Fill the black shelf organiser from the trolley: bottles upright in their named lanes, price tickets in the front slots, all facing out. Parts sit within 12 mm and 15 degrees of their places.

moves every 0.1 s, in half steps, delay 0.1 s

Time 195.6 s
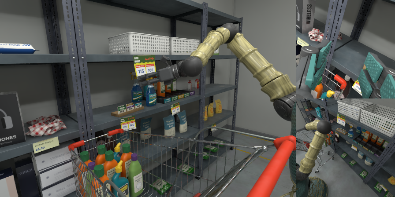C511 R496516452410524535536500593057e622458516

B500500525
R500500502 B500500515
R500500504500500500500
hold
R502498502
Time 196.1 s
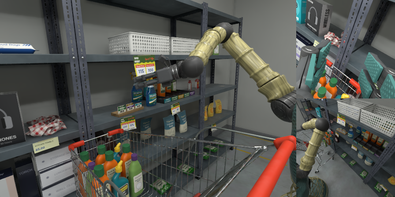C511 R492516436407524528529500596057e612458510

hold
hold
R491514495498506500500
R481532490494516501500
R464562477490528501500
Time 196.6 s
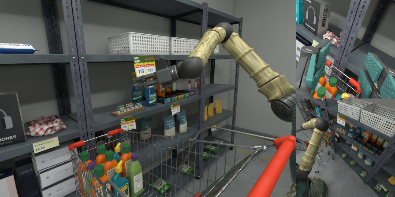C511 R491517437408524529530501595057e611458509

R451584469486540503500
R442598465484546506500e382538381
R442604463484548506497e382558383
R447608467484546506500e389572388
R451610467487542507500e400580399
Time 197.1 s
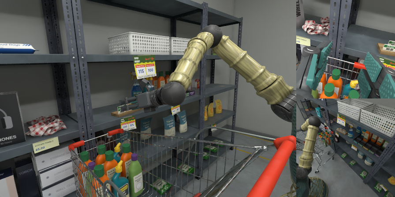C511 R476543428426528561566515573054e583466481

R461612470489536509500e413586414
R469618473491528507500e427588429
R482620478494518505500e438584444
R494620482498510502500e450578459
R503624490498504502500e459574470
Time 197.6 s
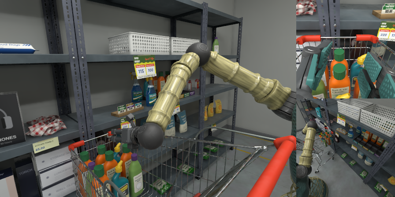C511 R467576421444531577583525551054e560489459

R507622491e463572475
R507612491e470566477
R507596491e474560478
R505572493e483546486
R504546498e489530491
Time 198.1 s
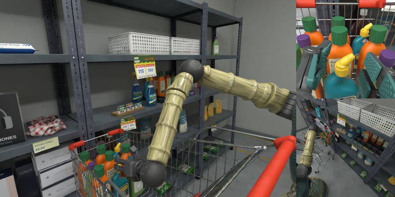C511 R469606418444531577583526550054e551509451

R502522498e494518497
Re498504500
hold
hold
R493504511502500500500
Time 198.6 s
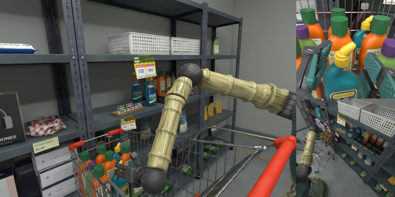C511 R469611418444531577583526550054e549513450

R486508519
R477514530504500502500
R471516537504500504500
R471512537504500504500
R475506533e498512516
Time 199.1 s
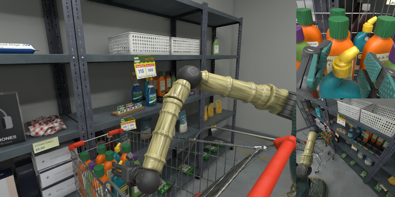C511 R463614426444528578583526550054e548516451

R482504526
R486502521500500502500
R491500511
hold
hold
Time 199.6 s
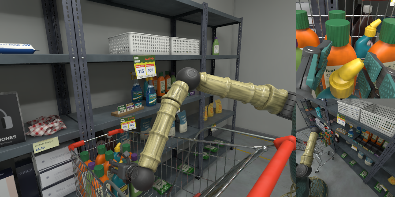C511 R459615431444526578582526550054e548518453

R502500500502500500460
R502500500502500500460
R500500498500500500460
R500500500500500500468
hold
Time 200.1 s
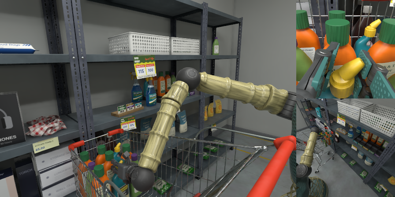C511 R459615431444526579582526551032e548518453

hold
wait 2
R500482500
R500462500
R500432498e514460517
R502408498498500500500
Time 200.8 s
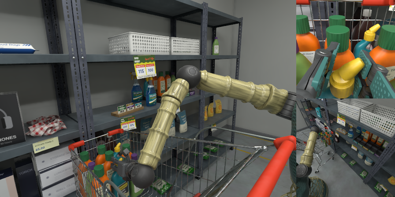C511 R459610431444525579582525551032e549515453

R500388500
R500374500e532426519
R502370498e534428523
R502370500e538428518
R500370500e540432514
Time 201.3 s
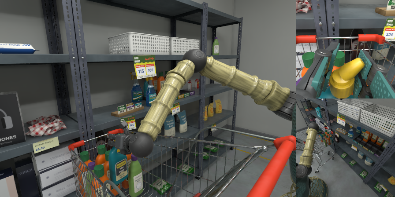C511 R459578431443526578582526551032e556497459

R500370498e540438514
R500370500e539440512
R502370500e541442510
R504370500e541446510
R508372503500498500500e544446516
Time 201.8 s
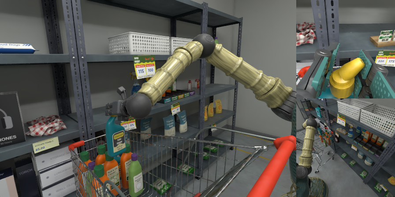C511 R459543431443526578582526551032e568479463

R524384524500494500500e556442543
R545402548500488502500e570440576
R567434572500480502500e583446609
R581466585500476500500e591460630
R585486590500476498500e596478637
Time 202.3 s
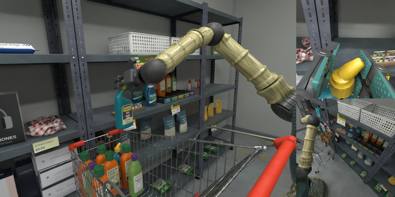C511 R471518443434525571575526561032e585463480

R585494590498476498500e600492639
R587496588498476498500e604506641
R587494590500476500500e610524644
R585494588500478500500e612540640
R576496579500480498500e605556631
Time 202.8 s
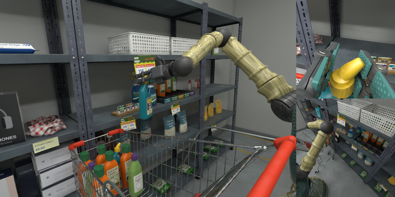C511 R495516468419525553558526577032e614463519

R556496557500484498500e573568609
R535498533498490500500e538568581
R513498513e514542541
R502496502500500500500
hold
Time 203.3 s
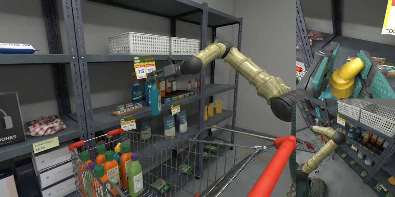C511 R505516480414526543550526583032e631479545

hold
R502498500
hold
hold
B500500496
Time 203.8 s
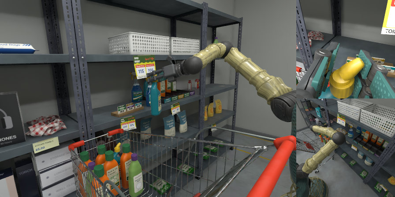C511 R506516480414526544550526583032e631479545

B500500484
B500500470
R504496504 B500500457
B500500445
R504496500 B500500436
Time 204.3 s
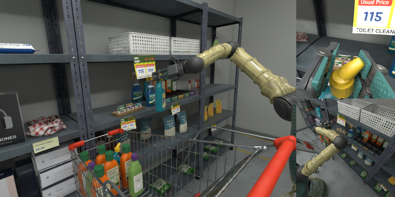C511 R513516496418526551557526578032e644479550

R504496500 B500500431
R504496500 B500500429
B500500429
B500500432
B500500438
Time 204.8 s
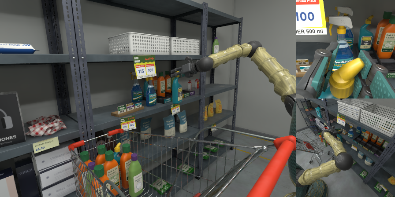C511 R551516544436526572576526559032e687479558

B500500447
B500500459
R497496494 B500500472
R495496494 B500500487
R493498495
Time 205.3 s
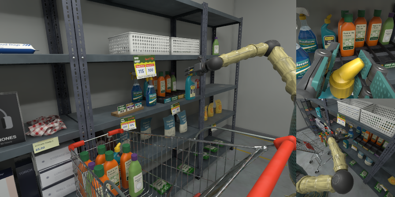C511 R577516565448526581585526546032e717479556

hold
hold
hold
hold
hold
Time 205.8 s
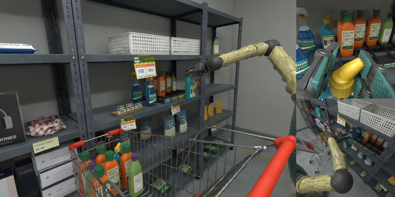C511 R576516564448526582585526546032e717479556

R485496508e487516513
R468496523502498502500e474530523
R445500550504498504500e462524520
R426502569507496505500e451514513
R413502581509496505500e443510510
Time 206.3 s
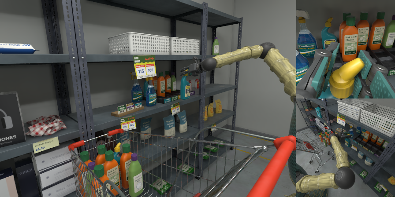C511 R567516572447523582584527547032e712483559

R412500587509496505500
R412500589506496503500e433498496
R412498587e427490489
R410494583e421496490
R410494583e417506492
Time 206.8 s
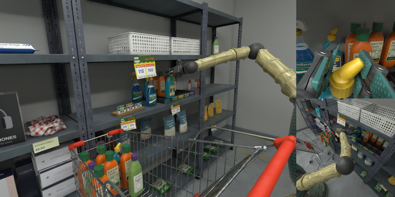C511 R544517595445518582583527550032e693483559

R414496585
R418496582
R427494571
R437492558
R454492543
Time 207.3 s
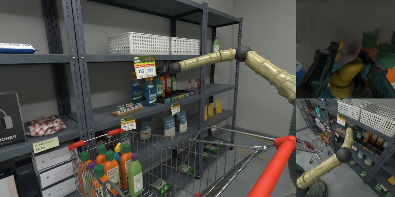C511 R519517620445518581583526550032e670486557

R468492527
R485492513
hold
hold
hold
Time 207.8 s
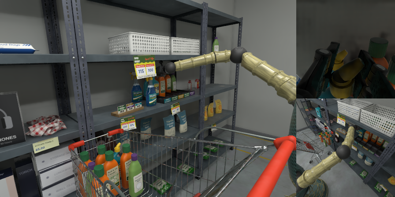C511 R513517626445518581582527550032e661489555

hold
hold
hold
R506492497
hold
hold
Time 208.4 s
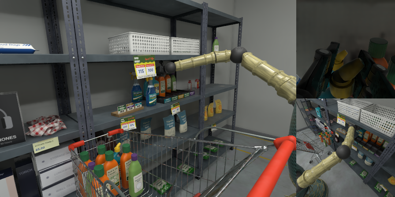C511 R513517626445518581582527550032e662489555

hold
hold
R498494496
hold
R498500498
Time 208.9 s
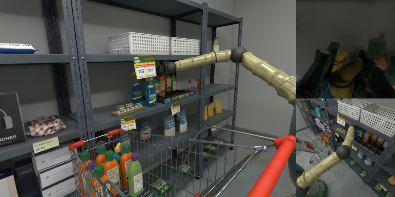C511 R513516626445518581582527550032e662488555

R500502502
R498504504
R498504504498498500500
R498504502
R498504502498500498500
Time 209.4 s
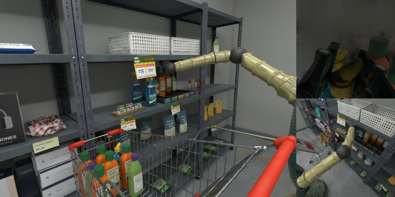C511 R512518627444518581582527550032e661489556

R496506502
R496506500498500498500
R498506500496500498500
R500504502496500498500
R498504502498500498500
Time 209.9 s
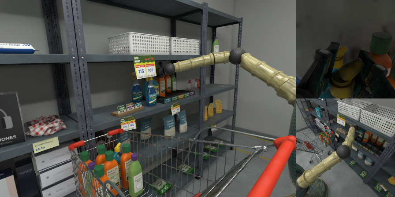C511 R511521628444521580582527550032e659490556

R498506500498500498500
R498506500498500498500
R500506500498500498500
R500506500498500498500
R498506500498500498500
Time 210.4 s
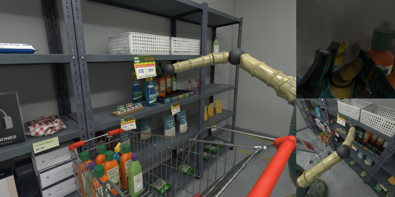C511 R511524629445524580583526549032e658491556

R498506500498500498500
R500506500
R500506498
R500506498
R500506496
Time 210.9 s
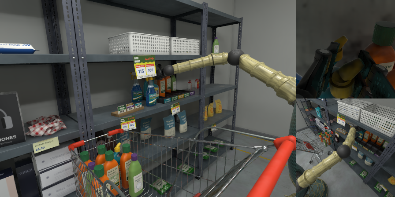C511 R510527630445525580583526549032e657492556

R502504496
R502502498498500500500
R502502498
R502496498
hold
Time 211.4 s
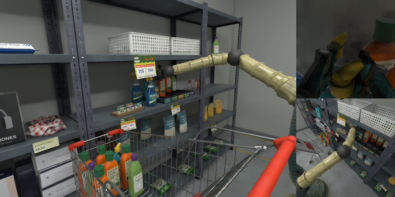C511 R510528630445525580583526549032e657493556

hold
hold
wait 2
R502498498500500500522
hold
hold
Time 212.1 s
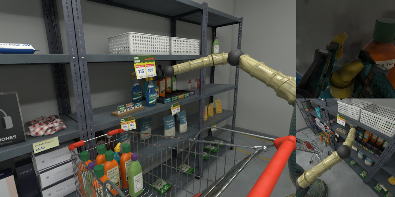C511 R510528630445525580583527549033e657493556

R500500500
R503500494500500498500
R510500481
R524498461
R542500440500502500500
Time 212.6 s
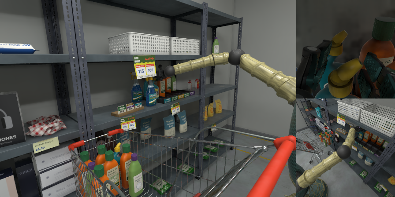C511 R511528628445526579583526549054e659492556

R557498422
R570498415
R578498416e577478509
R580498418e577484509
R580500418e575486507
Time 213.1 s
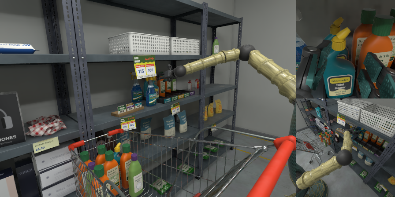C511 R530528606445525580583526549054e676485558

R580500416e571488505
R580496418500506498500e562486500
R582492418500514498500
R580488418500522498500
R580484418500532500500
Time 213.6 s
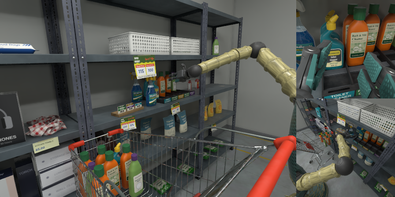C511 R551527586449526582585526545054e694481558

R579482420502540500500
R575482424502540500500e476454460
R564486438502532498500e479466468
R546492459500522498500e484476477
R524496478500514500500e489486487
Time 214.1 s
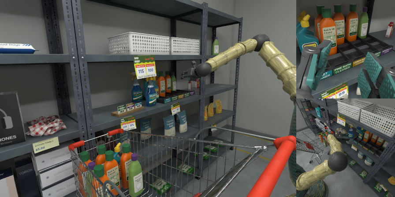C511 R573523565477524594595526516054e693470550

R509500489
hold
R500498500
hold
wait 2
R498500498
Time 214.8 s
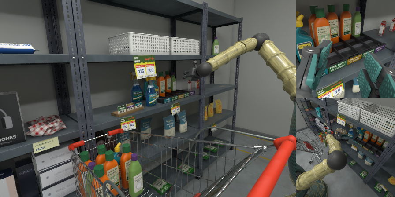C511 R575523563481524595596526512054e692468548

R496500498
hold
R500500500
hold
hold
